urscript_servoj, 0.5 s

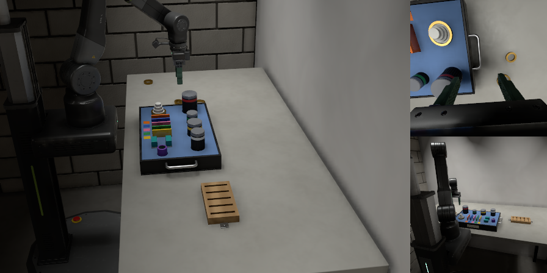R joints -28 26 104 0 51 29, 432 126 166, 0 -1 -100, 0 100 -1, 72. Torso joints 485. Base. Camera 314 -1698 903, 11 87 -49, 99 -13 -1
servoj([-0.4945, 0.4462, 1.8072, -0.0039, 0.8946, 0.4989])
rq_move(89)
set_torso([0.485])
set_base([0.000, 0.000, 0.0000])

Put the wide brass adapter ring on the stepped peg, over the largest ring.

servoj([-0.5543, 0.7111, 1.5426, -0.0008, 0.8897, 0.5569])
